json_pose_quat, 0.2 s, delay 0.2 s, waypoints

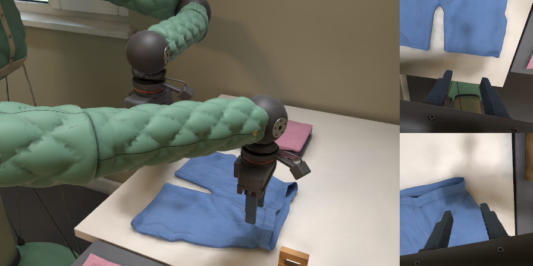R 848 -132 108, 0 2 -100, -16 -99 -2, 46. L 590 -48 189, -5 4 -100, -27 -96 -2, 46. Base. Camera 903 -763 622, -23 85 -47, 96 26 0
{"right": {"position": [0.848, -0.132, 0.108], "rotation": [0.010, -0.997, 0.080, 0.001], "gripper": 0.046}, "left": {"position": [0.590, -0.048, 0.189], "rotation": [0.014, -0.990, 0.136, 0.027], "gripper": 0.046}, "base": [0.000, 0.000, 0.000]}

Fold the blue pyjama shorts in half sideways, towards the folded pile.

{"right": {"position": [0.862, -0.137, 0.083], "rotation": [0.001, -0.997, 0.078, 0.003], "gripper": 0.042}, "left": {"position": [0.586, -0.107, 0.129], "rotation": [0.018, -0.993, 0.118, 0.018], "gripper": 0.041}, "base": [0.001, 0.000, 0.000]}
